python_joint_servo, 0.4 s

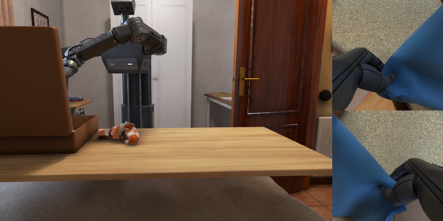R joints 71 46 -76 79 72 -41 7, 668 -218 1017, 16 8 -98, 88 44 18, 2, tips 15 39 101, 14 55 105, 3 52 105, -11 49 103, -24 49 92. L joints 98 2 -118 80 51 -67 104, 613 -45 1017, 18 3 -98, -97 -14 -18, 0, tips 18 -42 100, 13 -55 105, 3 -50 105, -10 -47 103, -23 -48 92. Torso joints 796. Base. Camera 1378 597 1090, -96 -25 -15, -25 97 0
right.servo_j([1.243, 0.802, -1.322, 1.375, 1.250, -0.716, 0.127])
right.gripper.move(0.002)
right.move_thumb(0.015, 0.039, 0.101)
right.move_index(0.014, 0.055, 0.105)
right.move_middle(0.003, 0.052, 0.105)
right.move_ring(-0.011, 0.049, 0.103)
right.move_little(-0.024, 0.049, 0.092)
left.servo_j([1.713, 0.041, -2.052, 1.404, 0.898, -1.174, 1.807])
left.gripper.move(0.000)
left.move_thumb(0.018, -0.042, 0.100)
left.move_index(0.013, -0.055, 0.105)
left.move_middle(0.003, -0.050, 0.105)
left.move_ring(-0.010, -0.047, 0.103)
left.move_little(-0.023, -0.048, 0.092)
torso.move(0.796)
base.move(0.000, 0.000, 0.000)

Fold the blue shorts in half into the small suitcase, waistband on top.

right.servo_j([1.220, 0.850, -1.322, 1.447, 1.220, -0.709, 0.169])
right.gripper.move(0.000)
right.move_thumb(0.018, 0.064, 0.084)
right.move_index(0.017, 0.032, 0.096)
right.move_middle(0.004, 0.042, 0.101)
right.move_ring(-0.011, 0.047, 0.102)
right.move_little(-0.023, 0.050, 0.092)
left.servo_j([1.709, 0.039, -2.050, 1.452, 0.882, -1.211, 1.850])
left.move_thumb(0.019, -0.066, 0.084)
left.move_index(0.017, -0.031, 0.095)
left.move_middle(0.004, -0.040, 0.101)
